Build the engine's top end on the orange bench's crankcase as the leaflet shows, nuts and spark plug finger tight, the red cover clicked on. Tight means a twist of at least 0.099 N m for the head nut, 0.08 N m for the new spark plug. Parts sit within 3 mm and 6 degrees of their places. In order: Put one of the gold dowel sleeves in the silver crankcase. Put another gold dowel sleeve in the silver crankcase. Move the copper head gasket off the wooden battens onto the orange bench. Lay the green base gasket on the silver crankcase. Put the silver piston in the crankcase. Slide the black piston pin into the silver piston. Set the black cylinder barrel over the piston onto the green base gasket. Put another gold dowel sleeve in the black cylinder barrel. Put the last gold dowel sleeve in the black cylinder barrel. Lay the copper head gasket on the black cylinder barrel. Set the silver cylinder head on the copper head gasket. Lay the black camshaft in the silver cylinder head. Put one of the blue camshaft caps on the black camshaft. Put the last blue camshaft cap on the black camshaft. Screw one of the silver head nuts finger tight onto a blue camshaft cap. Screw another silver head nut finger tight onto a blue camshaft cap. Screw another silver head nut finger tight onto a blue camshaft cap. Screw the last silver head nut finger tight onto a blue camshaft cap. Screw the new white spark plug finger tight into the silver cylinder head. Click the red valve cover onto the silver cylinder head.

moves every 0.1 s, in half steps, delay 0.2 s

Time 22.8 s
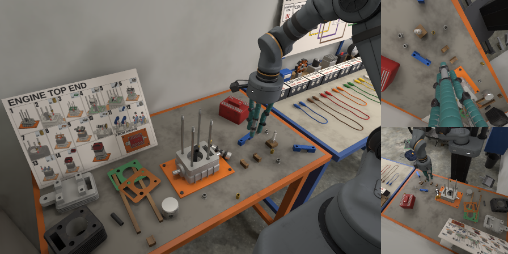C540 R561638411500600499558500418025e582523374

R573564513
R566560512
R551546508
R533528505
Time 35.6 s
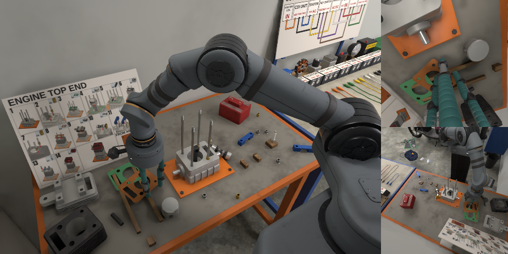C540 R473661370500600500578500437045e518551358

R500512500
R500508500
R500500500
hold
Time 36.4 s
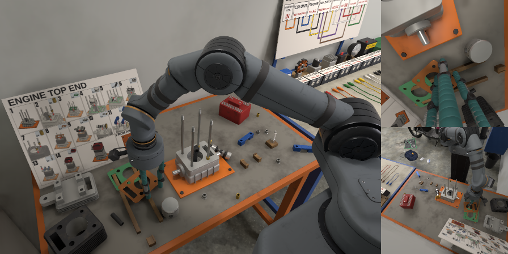C540 R473663370500600500578500437045e518552359

R500502500500498500460
R500504500500498500460
R500504500500500500460
R500504500501502498460
hold
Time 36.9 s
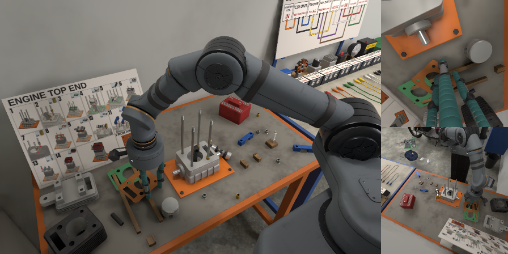C540 R473663370500600500578500438043e518552359

R503504499500500500500
hold
hold
hold
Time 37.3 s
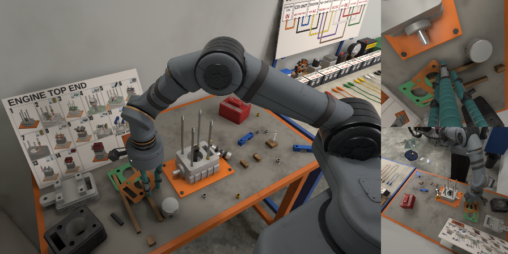C540 R473663370500600500578500437030e518553359

hold
R502496501
R502484501
R502460505
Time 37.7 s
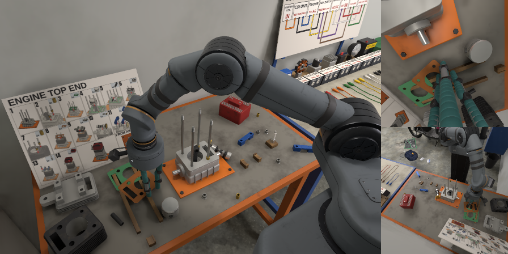C540 R473663370499600500578501437029e518552359

R510436508
R515416515
R520406519
R521400522
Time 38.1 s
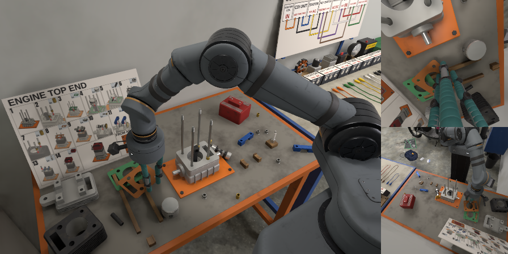C540 R474656371499600500578501437029e521547359

R521398522
R523396523
R523396523
R523398523
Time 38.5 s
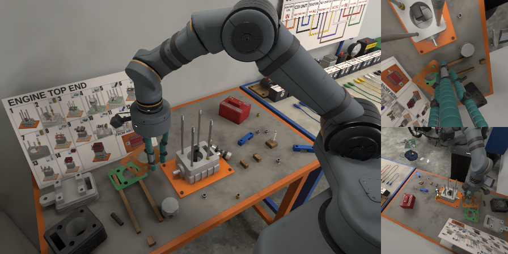C540 R478637374499600500578501437029e529534359

R522400524
R527408529
R535422536
R550448551501500498500
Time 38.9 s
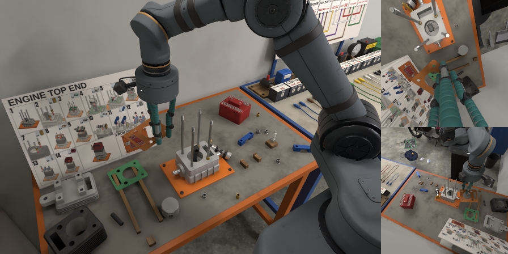C540 R484612380499600500578501437029e538524359

R565472564
R572490571
R575496574e546500530
R577500575e545506534
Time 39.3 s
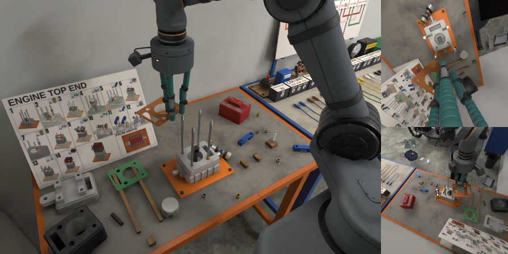C540 R492601388500600500578501437029e546519362

R576500577
R576500577
R575504574503500499500
R569516568
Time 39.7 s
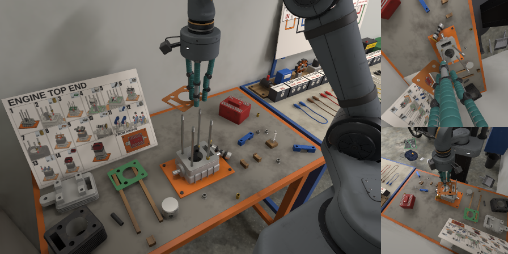C540 R509600404500600500578500437029e556519369

R561532562
R550556551
R540578540
R535590532
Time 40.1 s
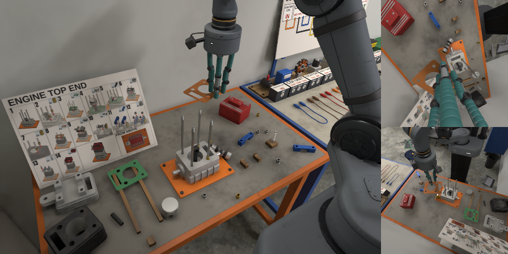C540 R526604420500600501578500437029e563521375

R531594530
R529596529
R529598529e507548535
R530598527e509556536
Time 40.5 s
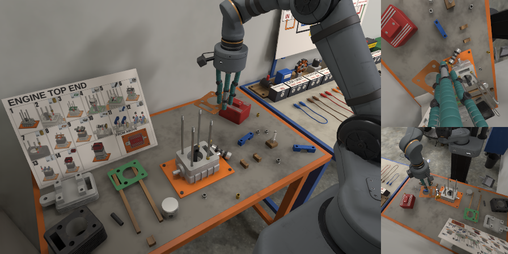C540 R535622428501600500578499437029e565528383

R528598527
R524598525
R521596522
R514584514
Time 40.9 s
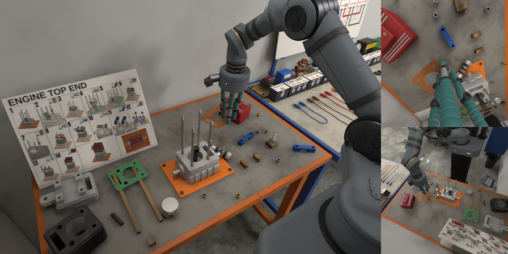C540 R541644434501600500578499437029e566539391

R507568509
R503544503
R500522500
R500508500
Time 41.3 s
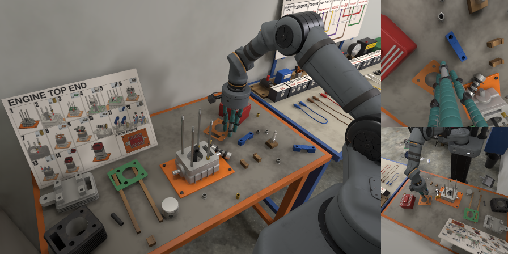C540 R545662438501600500578500437029e566551398

R500502500
hold
hold
hold
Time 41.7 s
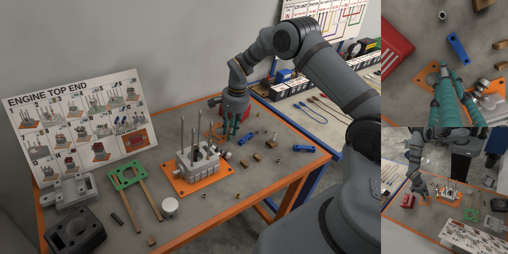C540 R545665438501600501578500437029e566553398

R498504499
R498508499499500502500
R498510499
R500510500497500501500
R500498500501500498500
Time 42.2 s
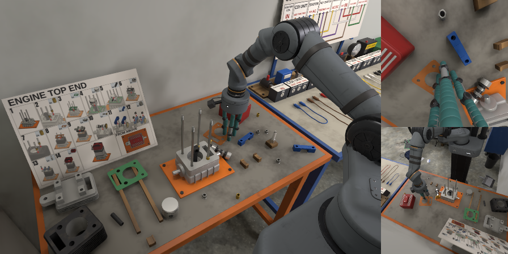C540 R545666438500600500578500437029e565553399

hold
hold
hold
hold
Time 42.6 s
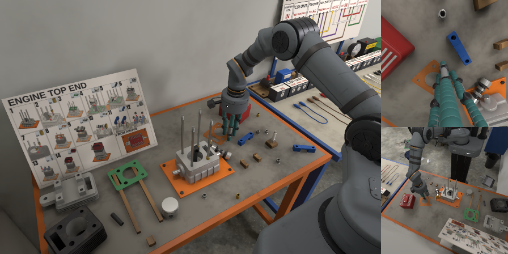C540 R545666438500600501578500437029e565553399

hold
R500500500500500500514
R500500500500500500510
hold
hold
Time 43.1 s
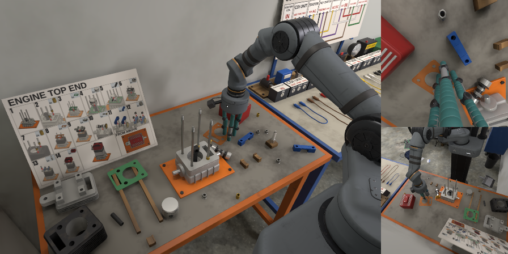C540 R545666438501600500578500437031e565554399

hold
hold
R498486499500500500506
R491468496500498500500
R477448488500494500500
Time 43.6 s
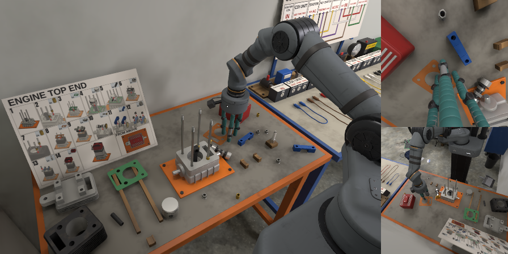C540 R545666438500600500578500437039e565554399

R461434479500490500500
R445430475500488500500
R434432471498486499500
R424442464498482499500
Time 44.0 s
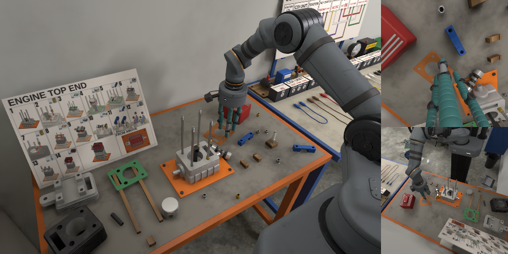C540 R540656436500600501580501441045e564546395

R417454461498480499500
R411470459498480499500
R407482459500478500500
R405492458500478500500
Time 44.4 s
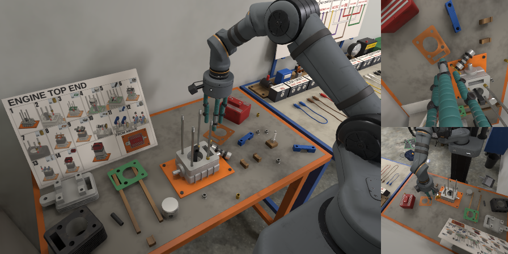C540 R524643429500600501587500451045e555539389

R405498456500478500500
R405504456499478502500e441522480
R405508456499478502500
R405510456500478500500
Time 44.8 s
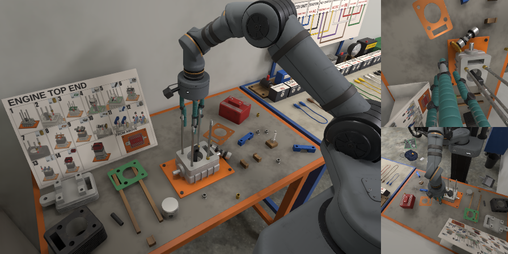C540 R504641420500600500594500466045e542540384

R404512456500478500500
R404514456499478502500
R405514456499478502500
R407512457499478502500
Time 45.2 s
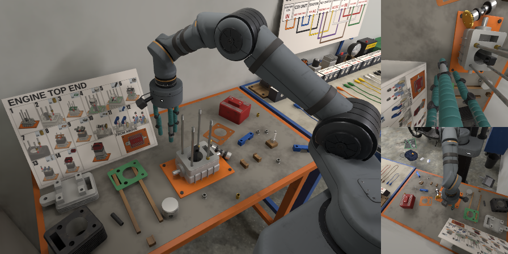C540 R483643410500600500598500482045e527546379

R405514458502478501500
R407516459502480501500
R415522460501480503500
R436538471501484503500
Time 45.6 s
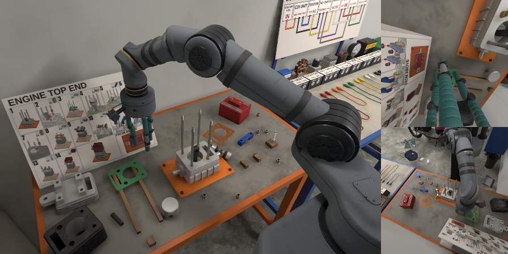C540 R462646402500600499600500499045e511553374

R458552482501490503500
R479550493
R494538500
R501520503
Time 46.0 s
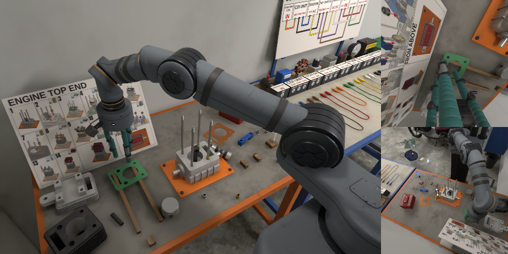C540 R448653395500600499599500510045e498564369

hold
R500502500500500500500
hold
hold
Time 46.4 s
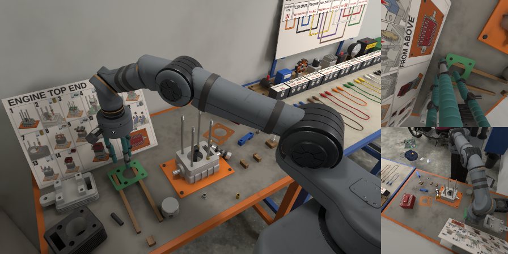C540 R447658395499600500599501511045e498567369

hold
R499504502
R499510502
R500512500
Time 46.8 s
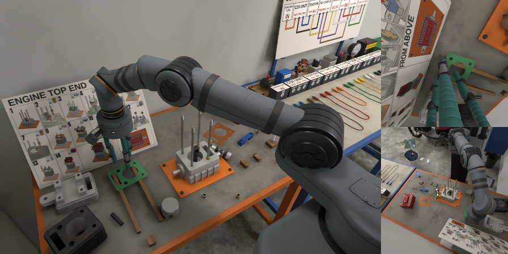C540 R447659395499600500599501511045e497568369

R500510500
R500510500e502512501
R499512502502500501500e502514501
R501512503
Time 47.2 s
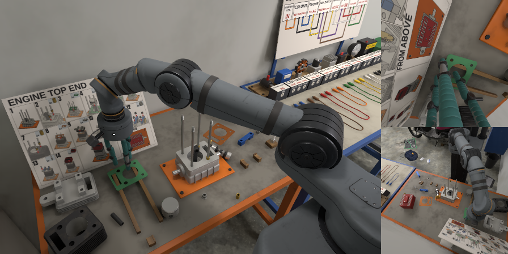C540 R447661395500600499599501511045e497569369

R500510500
R500506500
hold
hold
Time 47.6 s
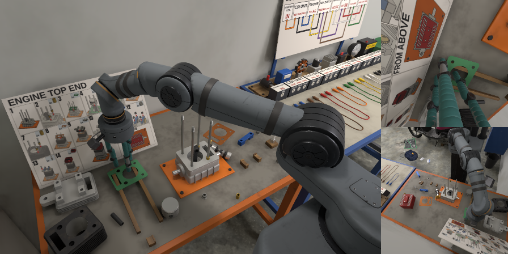C540 R447663395499600500599501511045e497571369

R500500500501500498460
R500500500501500498460
R498500499500498500460
R500500500500500500462
hold
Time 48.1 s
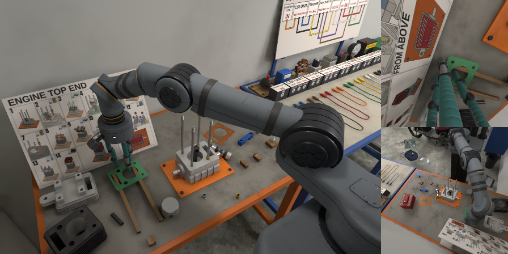C540 R447664395500600501599500511038e497572369

R501500498500500500500
hold
hold
hold
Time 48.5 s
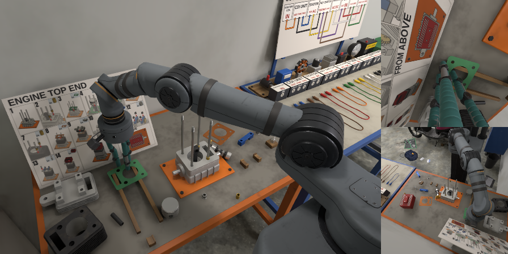C540 R447664395500600501599500511030e497572369

hold
R500492496
R502480496498498499500
R506458500500486500500
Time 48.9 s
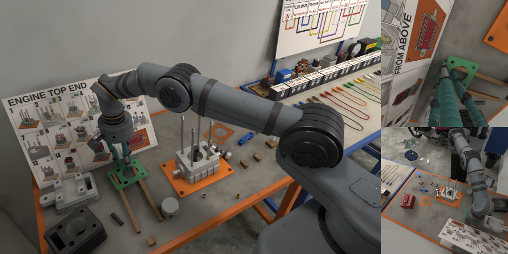C540 R447664395500600501599500511029e497572369

R514438502500472500500
R525418502498454499500
R532406500498440499500
R534400501499430497500
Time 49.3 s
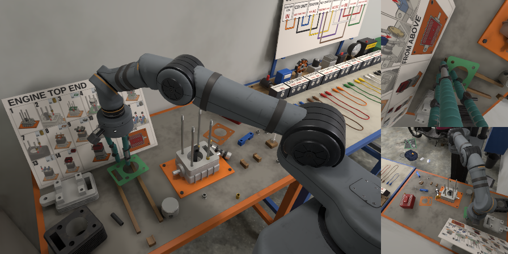C540 R448655395499600501598500522029e499565369

R537398500499428497500
R536398502499428497500
R538400503499426497500
R538400503499426497500
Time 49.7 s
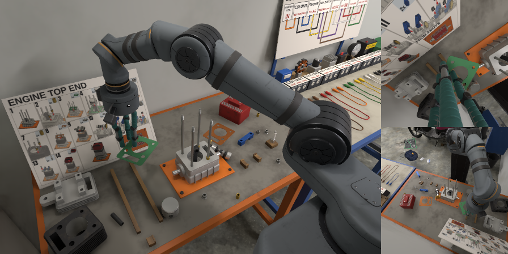C540 R455634395499600501576501565029e507548369

R536400502499426497500
R537408500499426497500
R539422501499422497500
R542448502500414496500
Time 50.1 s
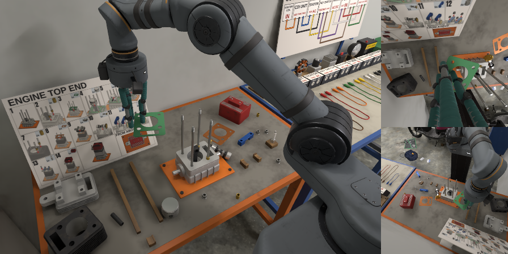C540 R463612396499600500531500595029e515535367

R547472502499408497500e537480500
R549490503499404497500e542482502
R549496503498402499500e542482502
R549500503498402499500
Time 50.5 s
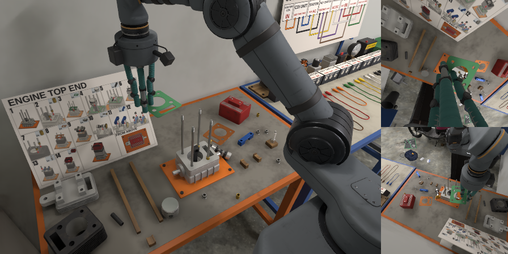C540 R471601396500600500477500597029e523528366

R547502502500402500500
R545504501500406500500
R542510502500414500500
R532512502500434500500
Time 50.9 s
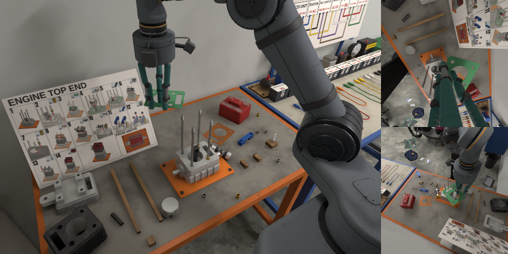C540 R482600396500600500413500549029e532523366

R522512500498456499500
R511508500499478497500
hold
hold
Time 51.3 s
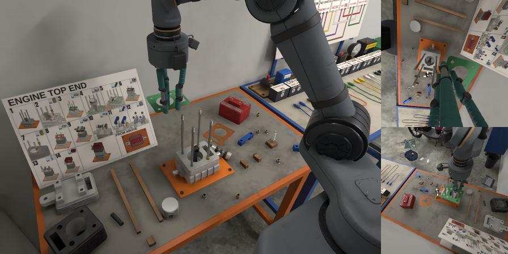C540 R490602397500600499400500501029e539521366

hold
R510500496
R524500488
R544500477
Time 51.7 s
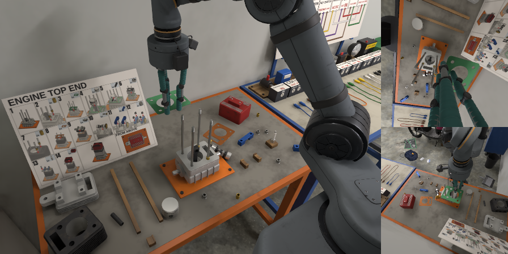C540 R490603396501600499400501498029e538521366

R558500470499502502500
R567500465
R569500464
R563504468
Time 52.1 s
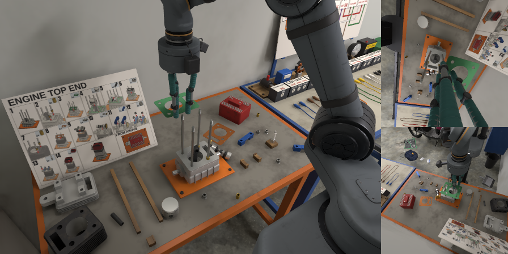C540 R498603392500600500400500499029e547517362

R553508472
R534508481
R516508492
R506506496
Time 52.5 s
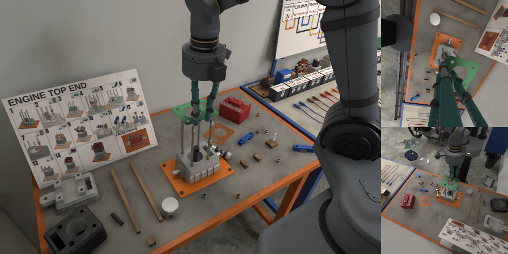C540 R512604385499600500400499499029e560512357

hold
hold
hold
R499502502
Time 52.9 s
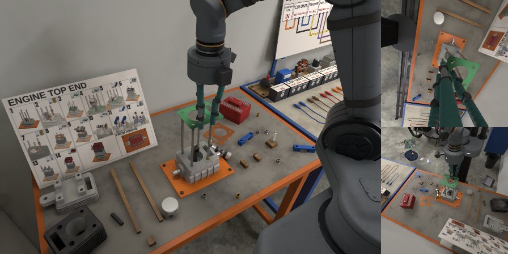C540 R514605384500600499400500499029e562511356

R499506502
R500510500
R500512500
R500510500
R500508500
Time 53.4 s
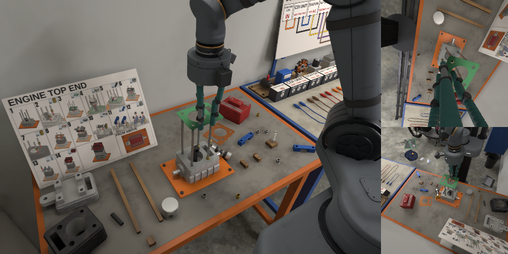C540 R514606384500600499400500499029e561512357

hold
hold
R500510500
R502522501499500497500
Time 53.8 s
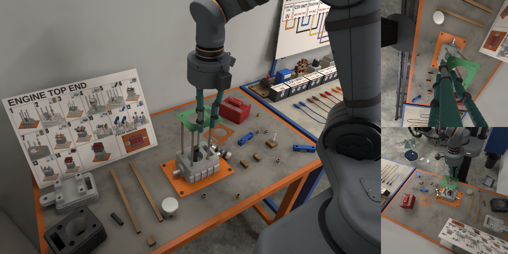C540 R514608384500600499400500499029e561512357

R500542500
R500558500
R500566500
R500568500e483526515
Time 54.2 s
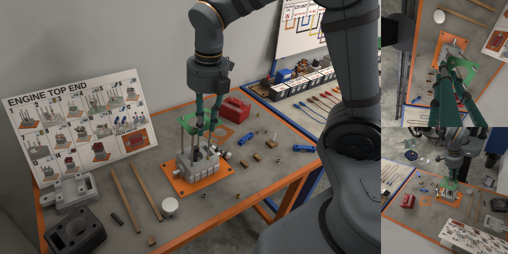C540 R514611384501600499400501499029e558513358

R500570500
R502568501
R502560501
R502552501
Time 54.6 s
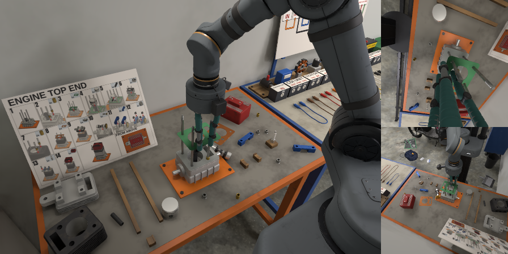C540 R514626384502600499400502499029e553519362

R500540500
R500530500
R502520501
R500512500
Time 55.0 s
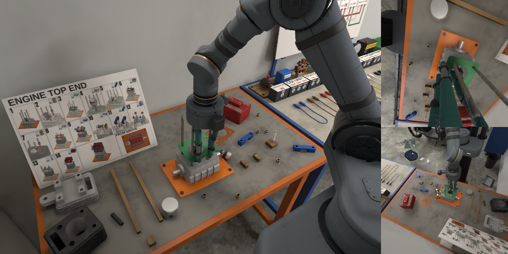C540 R514640384501600498400501499029e548523365

hold
hold
hold
R502500501500500500514
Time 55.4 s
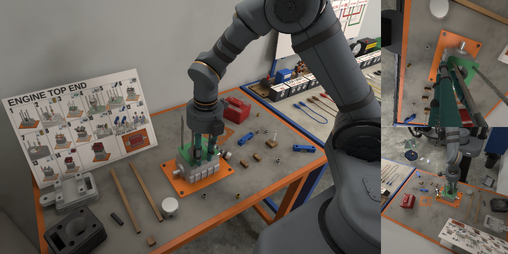C540 R514643384501600499400501499029e547525366

R500500500500500500506
R500500500
hold
hold
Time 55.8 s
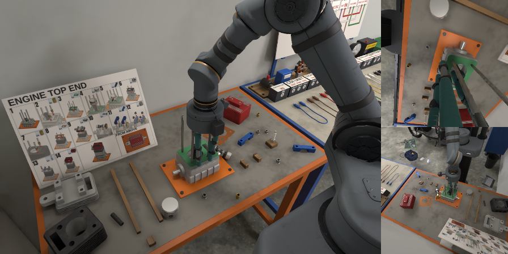C540 R514643384501600499400501499035e547525366

hold
R500494500
R500484500
R500464500
